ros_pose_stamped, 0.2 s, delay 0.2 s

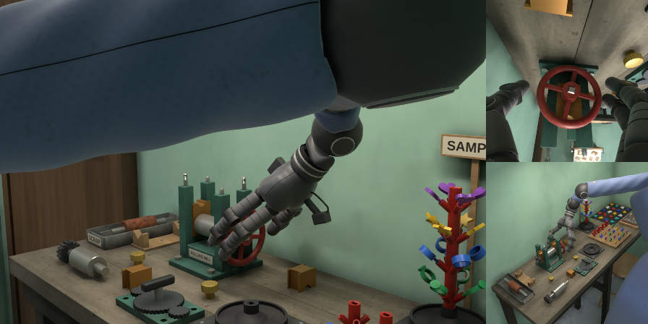R 722 -82 898, -18 64 -75, -96 -27 1, 121, tips 0 -72 177, 15 71 178, -15 71 178. Camera 226 -844 1172, 53 83 -15, 84 -54 -1
pose: {position: {x: 0.7224, y: -0.0822, z: 0.8978}, orientation: {x: -0.742, y: 0.567, z: 0.287, w: 0.213}}
gripper: {position: 0.1206}
thumb: {thumb_x: 0.0000, thumb_y: -0.0722, thumb_z: 0.1766}
index: {index_x: 0.0152, index_y: 0.0708, index_z: 0.1777}
middle: {middle_x: -0.0152, middle_y: 0.0711, middle_z: 0.1780}

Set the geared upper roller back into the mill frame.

pose: {position: {x: 0.7220, y: -0.0818, z: 0.9430}, orientation: {x: -0.742, y: 0.567, z: 0.286, w: 0.212}}
gripper: {position: 0.1203}
index: {index_x: 0.0152, index_y: 0.0713, index_z: 0.1781}
middle: {middle_x: -0.0152, middle_y: 0.0702, middle_z: 0.1781}
